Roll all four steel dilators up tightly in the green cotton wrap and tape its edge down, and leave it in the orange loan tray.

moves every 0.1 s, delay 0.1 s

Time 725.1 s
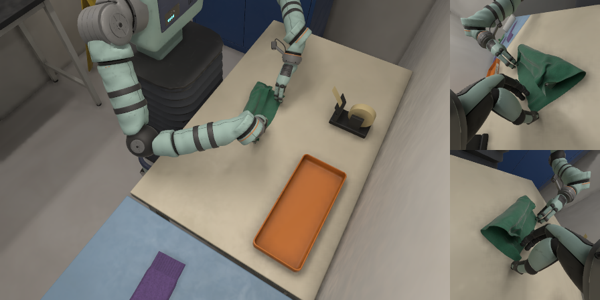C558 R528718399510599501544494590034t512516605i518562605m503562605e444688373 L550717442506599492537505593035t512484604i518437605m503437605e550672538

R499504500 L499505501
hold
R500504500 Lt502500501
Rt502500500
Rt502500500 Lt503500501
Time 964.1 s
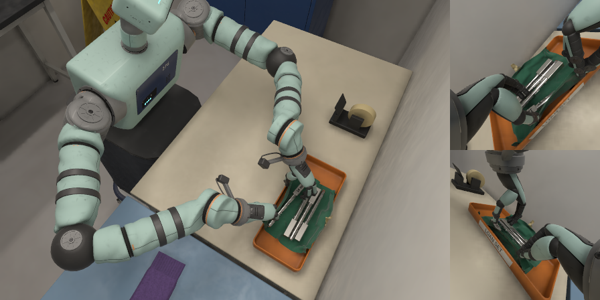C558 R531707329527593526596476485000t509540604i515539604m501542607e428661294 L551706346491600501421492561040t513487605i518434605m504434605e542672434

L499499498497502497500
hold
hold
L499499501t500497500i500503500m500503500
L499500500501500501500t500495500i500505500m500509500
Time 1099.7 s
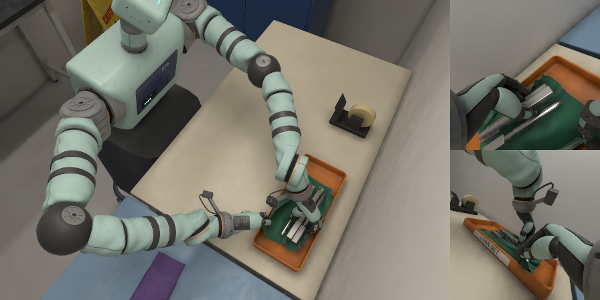C558 R528708327553577537585450481000t509541604i517537604m501543608e431641297 L553714324482598493415489552028t513475605i518434606m503435605e527659413

Lt500487497m501503500
Lt499487496i500506499m502504499
Lt499487496i500508499m503504498
hold
Lm502506498
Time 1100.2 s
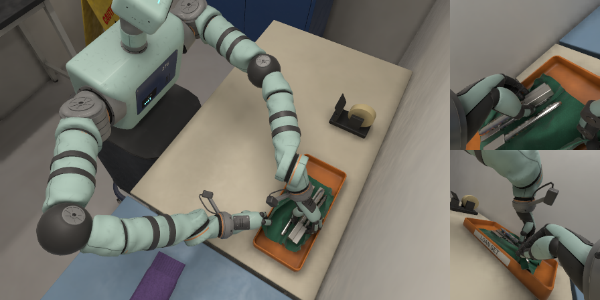C558 R528708327553577537585450481000t509541604i517537604m501543608e431641297 L553714324483598493415489552026t513472604i519433605m504434605e527659413

Li499506500m501507498
hold
Li498505500
L499500502499500499500i497506500m501506499
L498500503498500498500
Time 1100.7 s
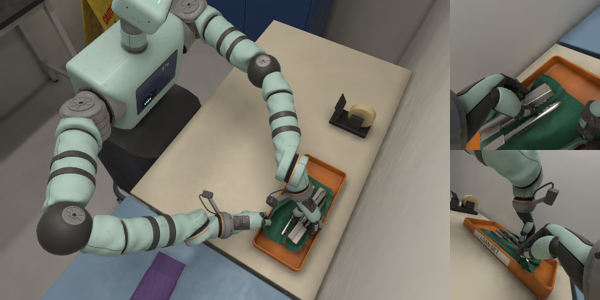C558 R528708327553577537585450481000t509541604i517537604m501543608e431641297 L553714324483598492415489552026t513472604i518432605m505434605e527659413

L498501503498500497500i498507500
L498501502498500497500i499509499
hold
Lt499489497
hold
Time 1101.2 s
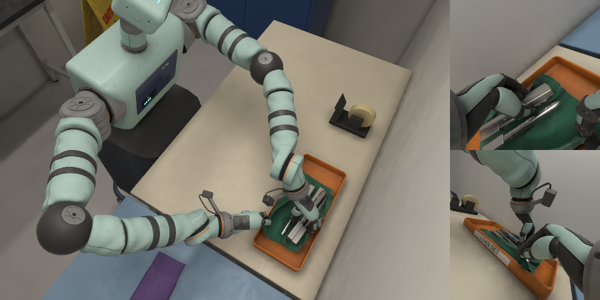C558 R528708327553577537585450481000t509541604i517537604m501543608e431641297 L553714324487599490415494552025t513471604i517432606m505435605e529658415

Lt499490497
Lt501488497
Lt501487496m500505499
hold
hold
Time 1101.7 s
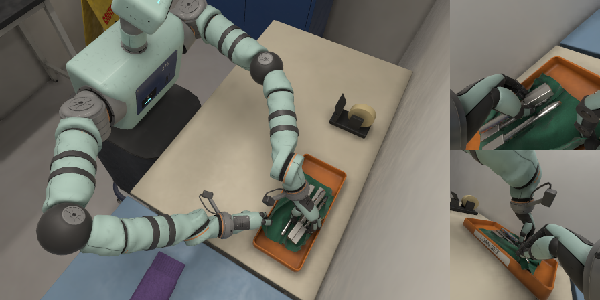C558 R528708327553577537585450481000t509541604i517537604m501543608e431641297 L553714324487599490415494552025t513471605i517432606m505435605e529658415

Lm501505499
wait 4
Lm501504499
hold
Lt500487496
hold
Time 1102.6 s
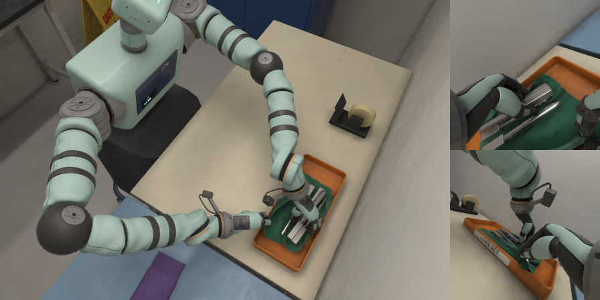C558 R528708327553577537585450481000t509541604i517537604m501543608e431641297 L553714324487599490415494552025t513471605i517432606m505435605e529658415

Lt501500500i498503500m502499499
Lt501500500i498501500m502495499
Lt500499500i498499500
Lt500499500i499498500m501493501
Li500498500m500494501
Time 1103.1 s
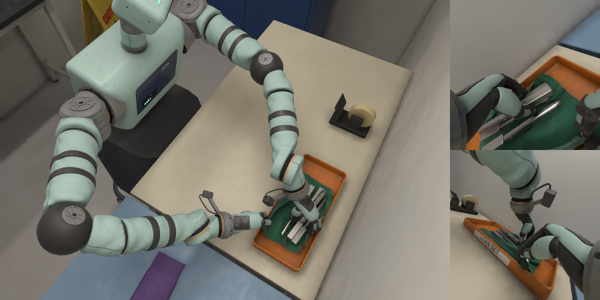C558 R528708327553577537585450481000t509541604i517537604m501543608e431641297 L553714324487599490415494552030t513473605i515430606m506431604e529659415

Li501499500m499499501
Li501501500
Lm499503500
Lm500502500
Li500503500
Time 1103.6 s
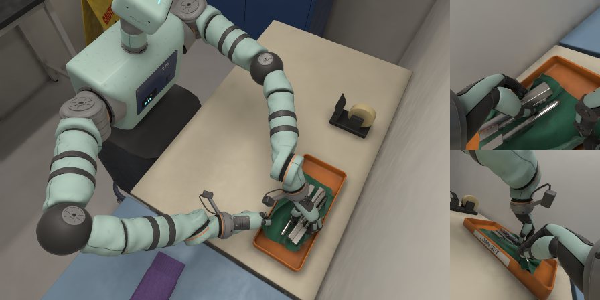C558 R528708327553577537585450481000t509541604i517537604m501543608e431641297 L553714324487599490415494552031t513473605i516429606m505429605e529659415

hold
Li500504500
hold
hold
Li501502499
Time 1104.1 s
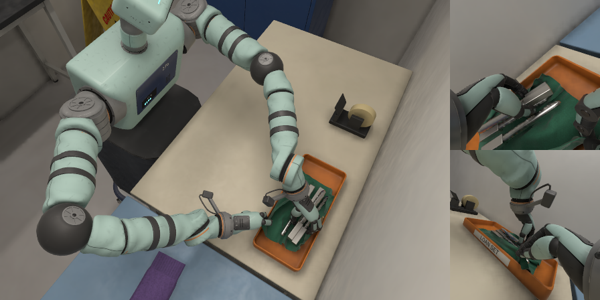C558 R528708327553577537585450481000t509541604i517537604m501543608e431641297 L553714324487599490415494552030t513473605i516430606m505430605e529659415

Li501501499
L499498502500500499500
L499497501501501498500i499500500
L499497501501502498500i499500501
L498497501501502498500i498502501
L498497501501502498500i498504501
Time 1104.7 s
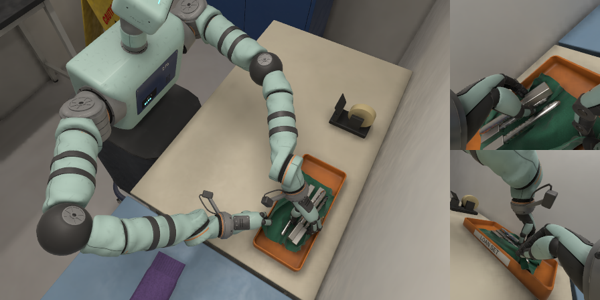C558 R528708327553577537585450481000t509541604i517537604m501543608e431641297 L553714323489599491416495553031t513473605i517429605m505430605e528658414

L499497501500502498500m500501500
L499497501500502498500i500503500
L498497502501502498500i501502500
L498497502501502498500i503500500
L498498501501501498500i503497499
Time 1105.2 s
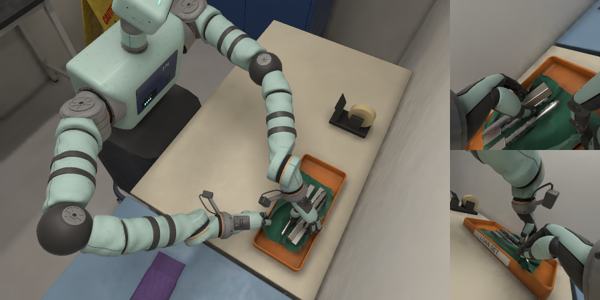C558 R528708327553577537585450481000t509541604i517537604m501543608e431641297 L552713323493600494418498557030t513473605i516431606m505430605e528658414

L498498501501501498500i503496499
L498498501501502498500i501497499
L498498501500502498500i499500500
L498497501500502498500i498502500m501500499
hold
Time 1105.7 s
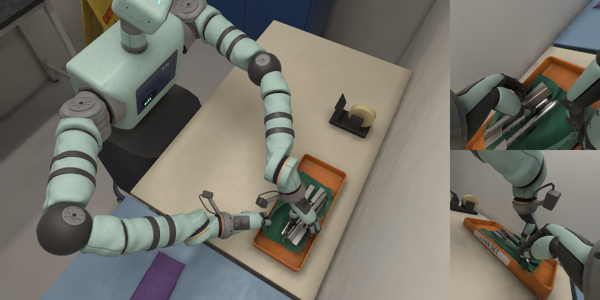C558 R528708327553577537585450481000t509541604i517537604m501543608e431641297 L552713323496600495419500559031t513472605i518428605m505430605e527658413

hold
Lm499500500
Lm498500501
Lm497500501
Lm497501501
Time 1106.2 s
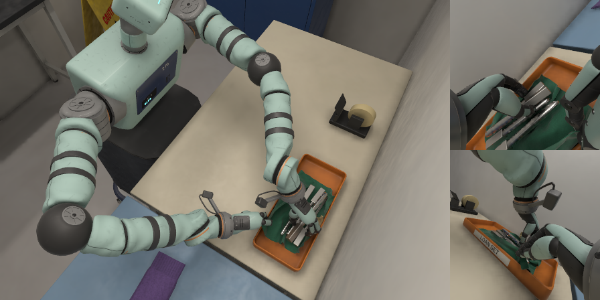C558 R528708327553577537585450481000t509541604i517537604m501543608e431641297 L552713322497600495420500559030t513472605i517430605m504430605e527658413

Lm498502501
Lm500503501
Lm502503500
Lm503504499
Lm503503499
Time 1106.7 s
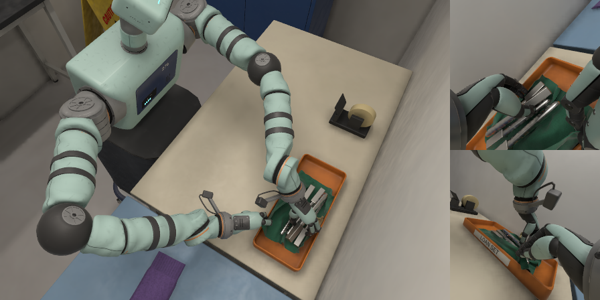C558 R528708327553577537585450481000t509541604i517537604m501543608e431641297 L552713322497600495420500559030t513472605i517430605m503430606e527657413

L499499502m503502498
Lm502500498
L499498502m501500499
L499493502m499500500
L498486502m499500501
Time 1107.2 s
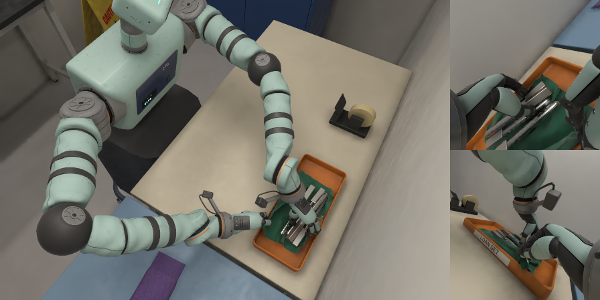C558 R528708327553577537585450481000t509541604i517537604m501543608e431641297 L552713322497600495420500559029t513472605i517430605m506431604e527658413

L498482503t500509500i500495500m499496501
L498481504499500499500t500515500m499496501
L500479508498500497500i501497500m498498500e507485508
L501478515496500495500t500509499i501502500m498501500
R501498502499500502500 L505481522495500496500i501504500m499504500
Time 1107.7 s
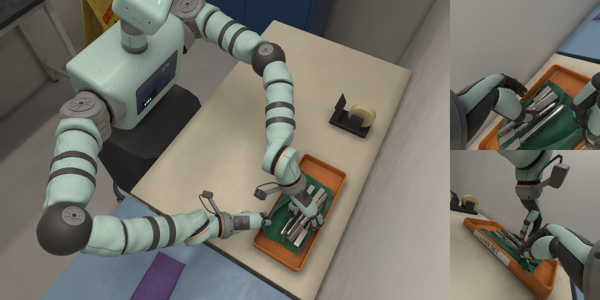C558 R528708326553577537585450481000t509541604i517537604m501543608e431641297 L552703324500600493420504559046t513485605i517426605m504428605e529651415

R502497503498501506500 L509486527495501497500i500505500m500504500
R502497503497501508500 L513492531496502498500i500504500m500505500
R502496502497501508500 L516497533i500505500m500504500
R501497502497501508500 L517500532499502500500
R501497502497502508500 L517500531498502500500e515499531
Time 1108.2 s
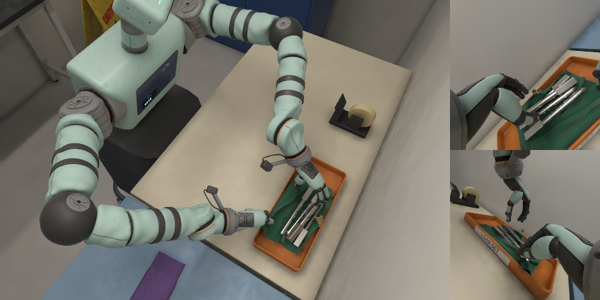C558 R529707327544584533590460482000t509541604i517537604m501543608e434635299 L558699339505599486421513561042t513487604i518432605m504434605e541645432

R502497503497502507500 L515499529498502500500
R501497503497501507500 L512499526
R500498501497501505500 L508500516500501500500
hold
R500498500500500500500
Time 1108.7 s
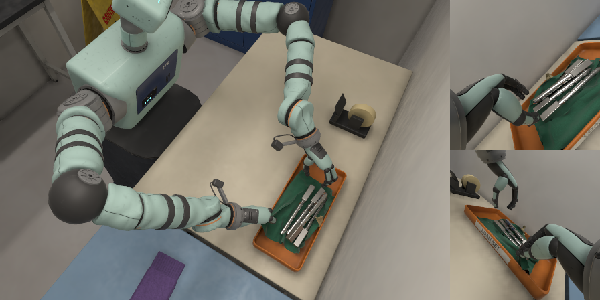C558 R530707327535590527593469482000t509541604i517537604m501543608e441625305 L565699351505598483423514563040t513487604i518434605m504434605e547644447

L498498500
R499498501
hold
L500498502
L501500499499500499500t500496500i500504500m500505500
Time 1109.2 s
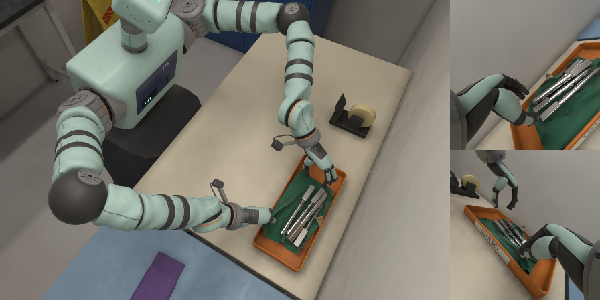C558 R530707327535589528593469481000t509541604i517537604m501543608e441625305 L564699351505599484423514563040t513487604i518434605m504434605e547644447

L504505493498499497500i500505500
L506510489497498494500t500496500i500505500m500505500
L508511487497498492500t500496500i500505500m500505500
L508511487497498492500t500496500i500504500
L507512488496498493500
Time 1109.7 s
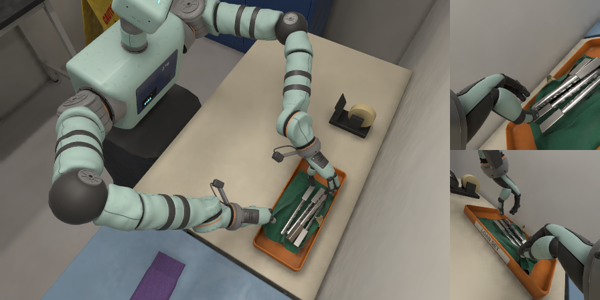C558 R530707327535589528593469481000t509541604i517537604m501543608e441625305 L568704346514597480424523560029t513482604i518440605m504441605e546648443

L505511491497498494500t500499500
L502510496t500494499i500505499m500503499
L501508499499500499500t500501500i499500500m499500500
L499507501t500495499i500504499m500502499
L499505502t500501501i500498501m500499501
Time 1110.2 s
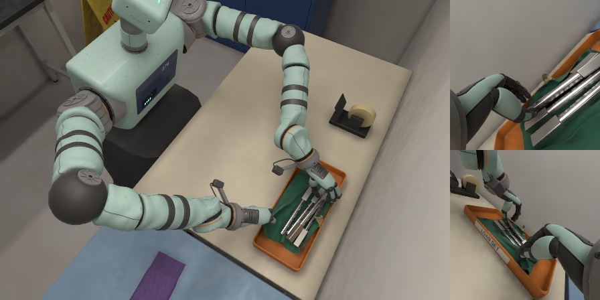C558 R530707327535589528593469481000t509541604i517537604m501543608e441625305 L571710342521595477424530558022t513479604i517444605m503444605e545655438

L498502503m500499500
L496500504
L495500505i500499500m500499500e501499501
L495500505t500503500e500498500
L495500504
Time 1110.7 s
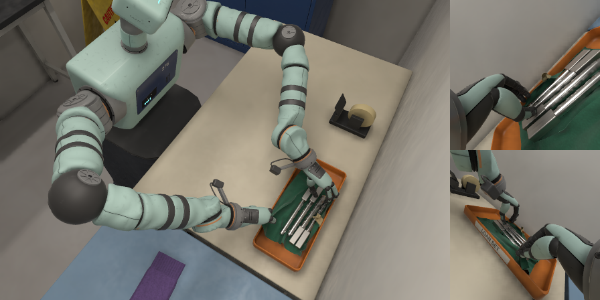C558 R530707327535589528593469481000t509541604i517537604m501543608e441625305 L569712343521595477424531558021t513476604i518443606m503443605e545655439

L496499504t499505501
Lt499505501
Lt499506501
Lt499506501
hold
L499497502t499511501i500496500m500496500
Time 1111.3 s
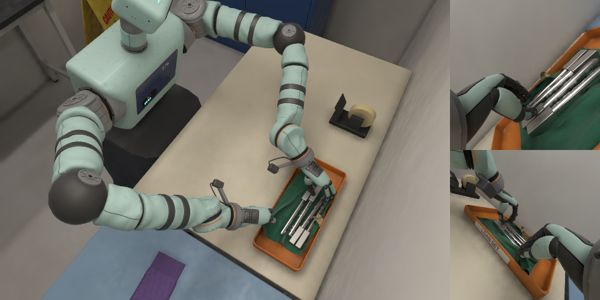C558 R530707327535589528593469481000t509541604i517537604m501543608e441625305 L568711344521595477424531558022t513477604i518442605m503442605e546655439

L498488504t499518500i500490500m500490500
L498482504500501499500t499524499i500485500m500485500
L499481502500503498500t500518499i500483500m500483500
L499484499500506497500t501514500i500482500m500482500
L500489496500509496500t501512499i500483499m500482500
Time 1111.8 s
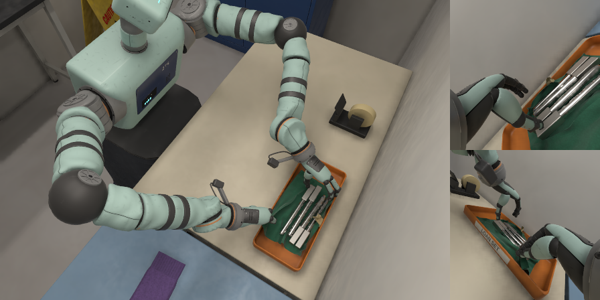C558 R530707327535589528593469481000t509541604i517537604m501543608e441625305 L568705344522595477427532560062t512501604i518426606m503426605e546651441

L501494494500510496500i500488498
L502496493499510496500
L502496493499511495500
L501496494500511495500
L501496494500511495500
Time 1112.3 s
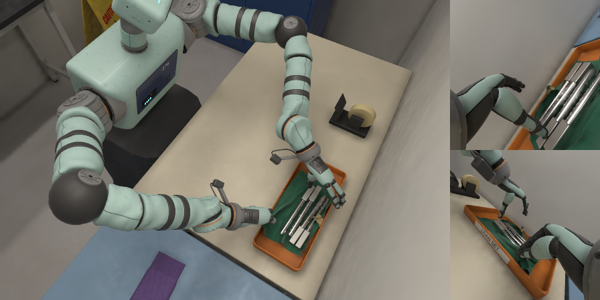C558 R530707327535589528593469481000t509541604i517537604m501543608e441625305 L569703340525593472443538573081t513510603i518411604m503411605e546651442

L501495493499511496500e499498497
L502495493499510496500
L502496493500510495500
L501495493500511495500
L501496494499511496500
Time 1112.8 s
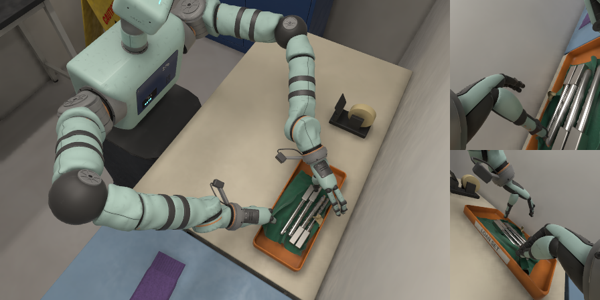C558 R530707327535589528593469481000t509541604i517537604m501543608e441625305 L570701335527590466465542584081t513511603i518411604m503411605e546650441

L502497495499510496500
L502498495499509496500
L502500495499508496500
L502501495499508497500
L502502495499508498500
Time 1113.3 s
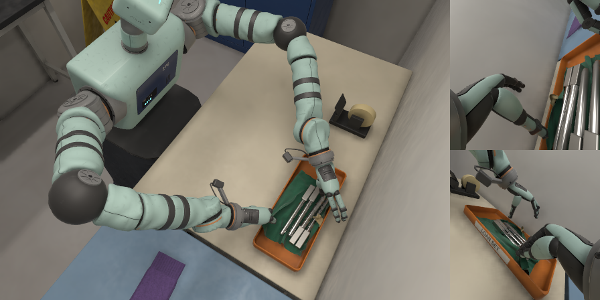C558 R530707327535589528593469481000t509541604i517537604m501543608e441625305 L572701332527588461481545588081t513511603i518411604m503411605e545650439

L503502495499507498500
L503503496499506498500
L502505497499506498500
L502507498499505498500
L501510500
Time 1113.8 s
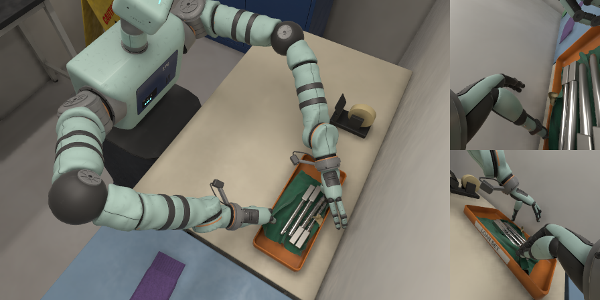C558 R530707327535589528593469481000t509541604i517537604m501543608e441625305 L574704328525586456495546588081t513511603i518411604m503411605e543650435

L500509502
L499504502
hold
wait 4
L498499501
hold
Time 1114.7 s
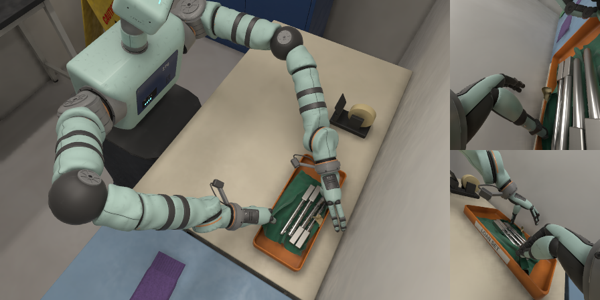C558 R530707327535589528593469481000t509541604i517537604m501543608e441625305 L574707328525586456496547588081t513511603i518411604m503411605e543653434

hold
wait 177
L499501502
L498504502499500501500
L497503502
L497502503
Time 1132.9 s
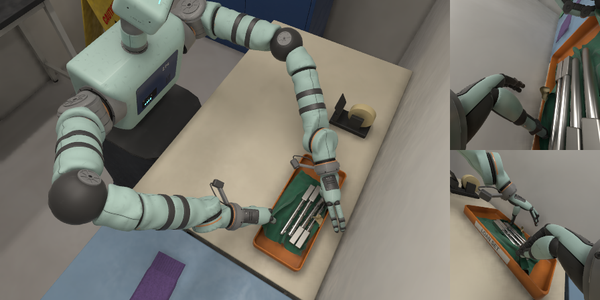C558 R530707327535589528593469481000t509541604i517537604m501543608e441625305 L574708328524586455495547588081t513511603i518411604m503411605e543655434

L496502504
L496502504
L496501504
L496500504
L497500503
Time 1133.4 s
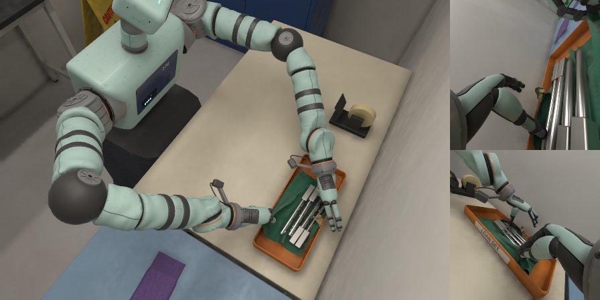C558 R530707327535589528593469481000t509541604i517537604m501543608e441625305 L572709329525586455495547588081t512510603i518411604m503411605e544657436

Lt502500500
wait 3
Lt502500500
hold
Lt503500500
hold
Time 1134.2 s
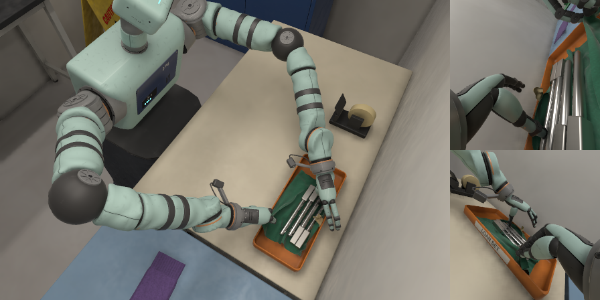C558 R530707327535589528593469481000t509541604i517537604m501543608e441625305 L572709329524586455495547588081t512510603i518411604m503411605e545657437

hold
hold
hold
Lt500500499
hold
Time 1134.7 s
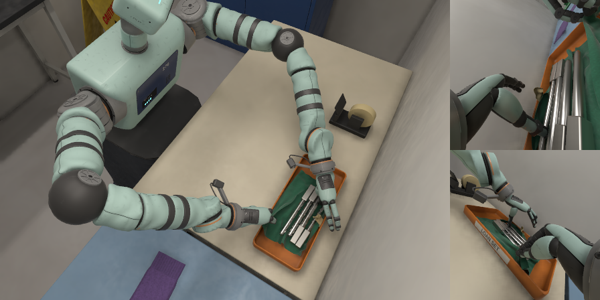C558 R530707327535589528593469481000t509541604i517537604m501543608e441625305 L572710329524586455495547588081t515511603i518411604m503411605e545657437

Lt500499499
Lt501500501
Lt500500501
hold
Lt499500500
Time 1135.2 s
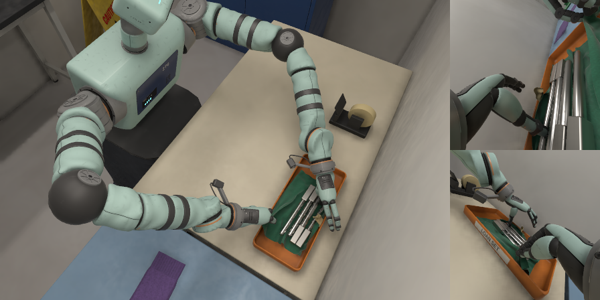C558 R530707327535589528593469481000t509541604i517537604m501543608e441625305 L572709329524586455495547588081t515511603i518411604m503411605e545657437

Lt498500500
Lt497500500
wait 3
L497499503
L495499504
L495498504
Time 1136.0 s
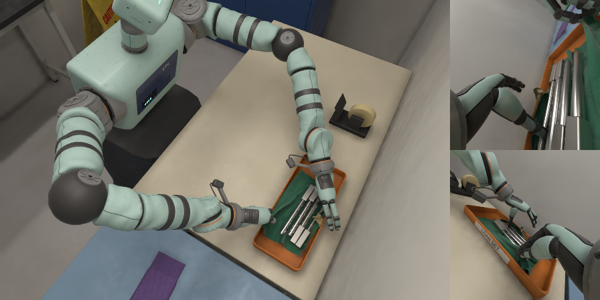C558 R530707327535589528593469481000t509541604i517537604m501543608e441625305 L571710330525586455495547588081t512511603i518411604m503411605e545658437

L496497504t501500500
L498496503
L500495501
L503495500
L504497499
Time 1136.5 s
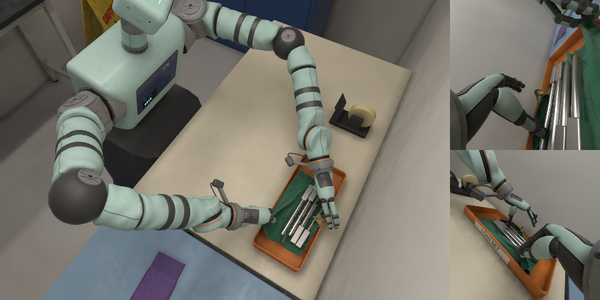C558 R530707327535589528593469481000t509541604i517537604m501543608e441625305 L571708330524586455495547588081t512510603i518411604m503411605e545657438

L505497499
L506498499
hold
hold
hold
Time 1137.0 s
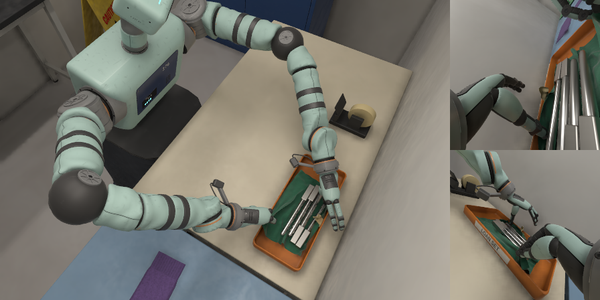C558 R530707327535589528593469481000t509541604i517537604m501543608e441625305 L574708329524586455495547588081t512510603i518411604m503411605e544655435

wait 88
L501499500
L503499499
L503500499
L502501500
L500501501
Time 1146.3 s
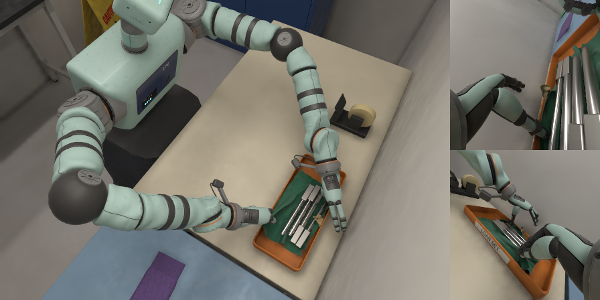C558 R530707327535589528593469481000t509541604i517537604m501543608e441625305 L575709328524586455495547588081t512510603i518411604m503411605e543655433

L499502502
L498503502
L498504503
L497504503t502501500
L497504503
